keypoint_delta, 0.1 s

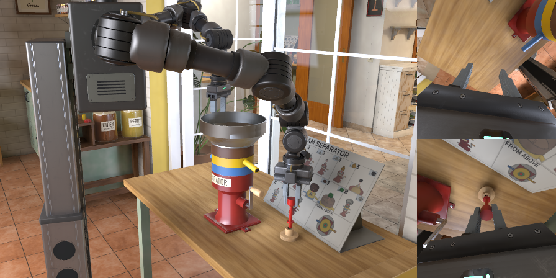R 265 550 1194, 0 100 1, 91 0 -41, 24. L 39 347 1557, -1 100 0, -53 0 -85, 60. Base. Camera 678, 0 28 96, 100 0 0

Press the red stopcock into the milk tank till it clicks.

R500445500521500490476500510 L500500500 B500500500
